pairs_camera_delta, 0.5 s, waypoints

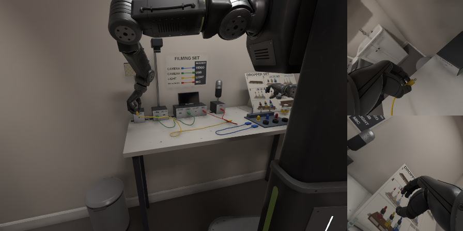R 596 -132 901, 5 41 91, -15 -90 41, 30, tips 12 18 104, 20 61 105, 5 61 105, -8 33 56, -18 33 50. L -196 -22 775, 21 91 37, 96 -27 11, 6, tips 12 -32 104, 20 -50 105, 4 -51 105, -9 -36 47, -18 -35 43. Base. Camera 1164, -4 -94 -33

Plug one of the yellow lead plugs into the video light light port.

R: position x=-3 y=+0 z=+1 rotation rx=-0.1 ry=+0.0 rz=-0.1 thumb thumb_x=+0 thumb_y=+0 thumb_z=+0 index index_x=+0 index_y=+0 index_z=+0 middle middle_x=+0 middle_y=+0 middle_z=+0 ring ring_x=+0 ring_y=+0 ring_z=+0 little little_x=+0 little_y=+0 little_z=+0 | L: position x=-3 y=+2 z=+2 rotation rx=-0.1 ry=+0.1 rz=-0.2 grip=-6 thumb thumb_x=+3 thumb_y=-20 thumb_z=-10 index index_x=-2 index_y=+10 index_z=-4 middle middle_x=+0 middle_y=+10 middle_z=-5 ring ring_x=+0 ring_y=+1 ring_z=+0 little little_x=+0 little_y=+0 little_z=+0
